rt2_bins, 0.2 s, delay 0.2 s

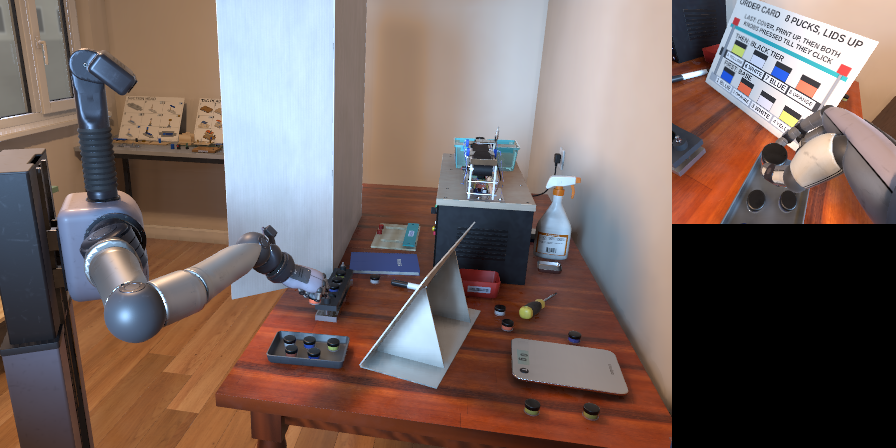R 467 -194 139, 29 49 -82, 86 -50 0, 13, tips 11 21 104, 12 56 105, 5 37 53, -8 36 47. Base. Camera 149 -1274 676, 30 90 -32, 95 -32 1

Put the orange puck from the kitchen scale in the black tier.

0 147 160 125 127 128 148 255 128 128 128 128 128 128 128 128 128 128 128 128 128 128 128
